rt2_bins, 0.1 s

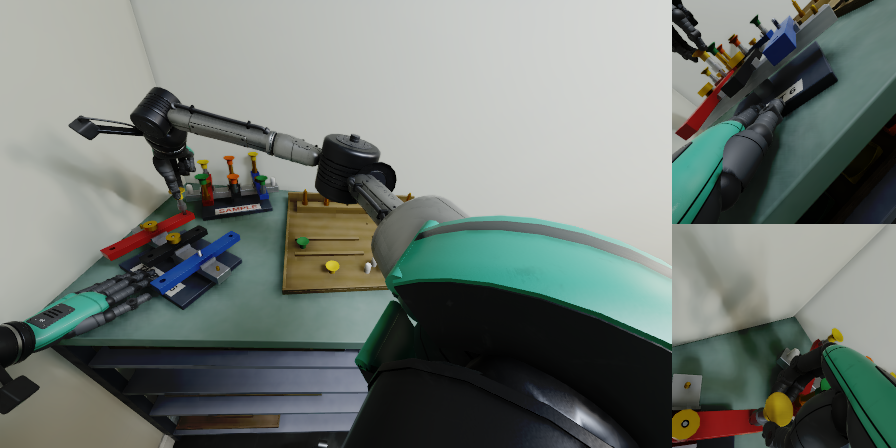R 691 -269 1010, 2 0 -100, 93 -37 1, 27, tips 16 25 124, 24 67 126, 6 67 125, -10 43 56, -22 42 51. L 566 -55 829, 14 -29 -95, -32 89 -32, 30, tips 55 -104 74, 27 -144 96, 4 -154 102, -18 -145 97, -39 -121 88. Base. Head -55 31. Camera 110 -74 1304, 41 -70 -58, -81 -57 11

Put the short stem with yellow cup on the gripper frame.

0 128 128 126 128 128 128 221 128 128 128 128 128 128 128 128 128 128 128 128 128 128 128 128 128 128 128 128 128 182 128 128 128 128 128 128 128 128 128 128 128 128 128 128 128 128 128 128 128 128
